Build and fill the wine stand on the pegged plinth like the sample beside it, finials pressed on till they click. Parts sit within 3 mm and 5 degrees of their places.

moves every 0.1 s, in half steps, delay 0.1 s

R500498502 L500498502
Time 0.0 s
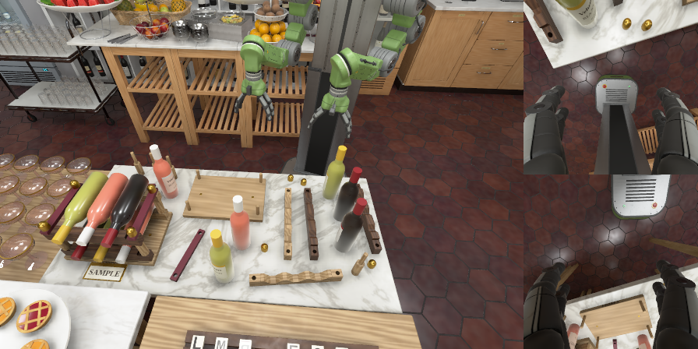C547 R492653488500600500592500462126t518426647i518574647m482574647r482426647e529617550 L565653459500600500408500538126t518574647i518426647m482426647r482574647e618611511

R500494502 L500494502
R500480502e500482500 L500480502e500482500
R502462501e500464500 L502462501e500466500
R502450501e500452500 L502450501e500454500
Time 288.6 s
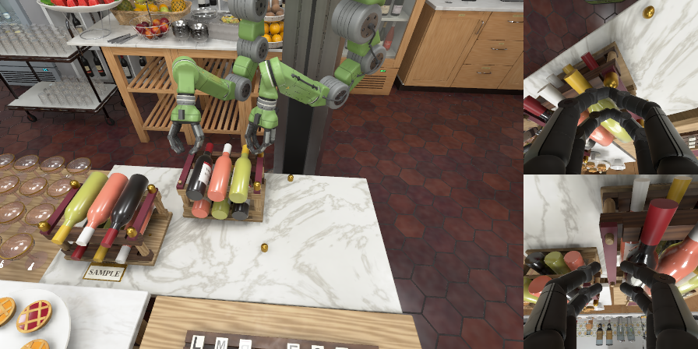C547 R435647423495584446600500490027t518479647i518521647m482521647r482479646e474637510 L496648424482595476582501443000t518502644i518493645m482495646r482504646e565623475

L500502500t501468476i500545462m500545459r500455458
L500500500500500500500t501469476m500544459
Lm500545459
hold
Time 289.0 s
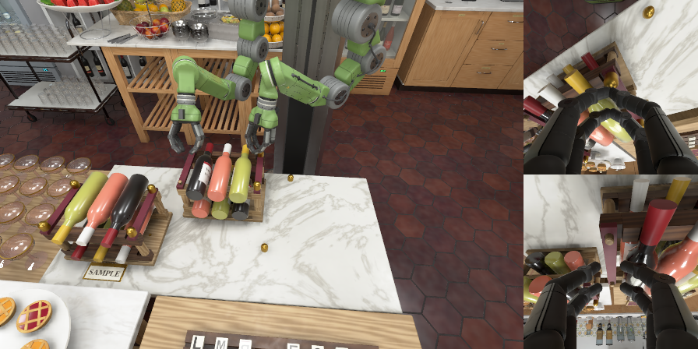C547 R435647423495584446600500490027t518479647i518521647m482521647r482479646e474637510 L496648424482595476582501443000t518502644i518493645m482495646r482504646e565623475

R494498510500502500500 L502494501t501471479i500542467m500542464r500458463
R481496523502506501500 L502480501t501489491i500524485m500523483r500477483
R463494540505510503500 L513462503500498500500t501501499i500506497m500504496r500496496
R444492557507514504500 L537448509500496500500t500515502i500489502m500487501r500513501
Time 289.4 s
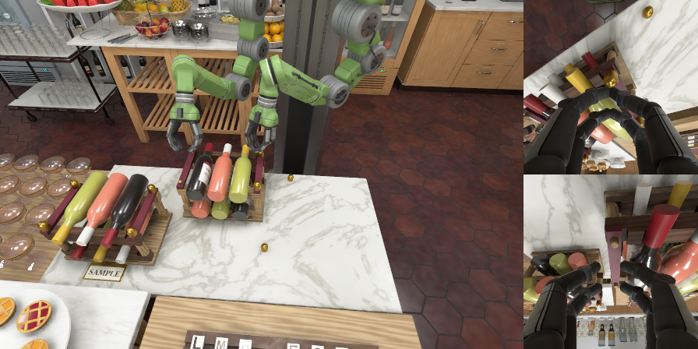C547 R433647426493585447599501488027t518479647i518521647m482521647r482479646e474637511 L496645424482595476582501443000t518504644i518494644m482495645r482505645e565623475

R433492569509520504500 L562462515500494500500t500518503i500482503m500482502r500518502
R429496572512522505500 L579502519500490500500t500519502i500480502m500481502r500520502
R431500569512524505500 L582546521500488498500
R431504569514524507500 L572578517501488498500
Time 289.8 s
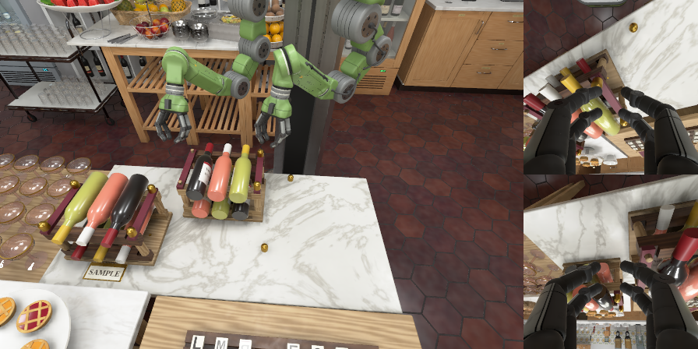C547 R418646439484587454597505475027t518479647i518521647m482521647r482479646e472636513 L508642427483595475585501448030t518524647i518477647m482478647r482522647e572620479

R431510569514526507500 L554594511501490498500i500498500
R428514568514526505500 L543600508501488498500
R428518568514524505500 L537604509500488498500
R430520567512522505500 L536604511500488498500
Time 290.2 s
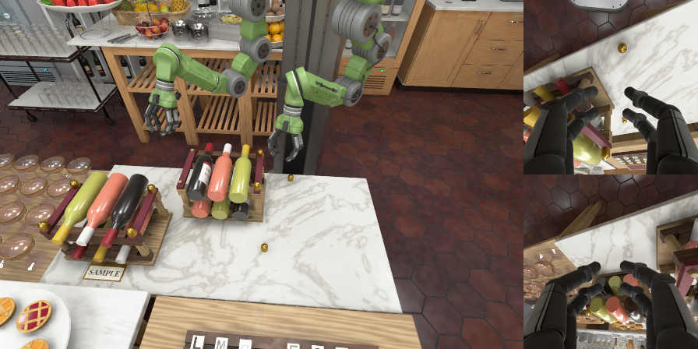C547 R403648453474590466590511459027t518479647i518521647m482521647r482479646e470635515 L519661429486596474589501455037t518527647i518474647m482474647r482527647e583629488

R436522566510522506500 L536596511500490498500
R446520557510518506500 L531582509500492500500
R459516543507512504500 L524564506
R471512530505508503500 L517546504500496500500
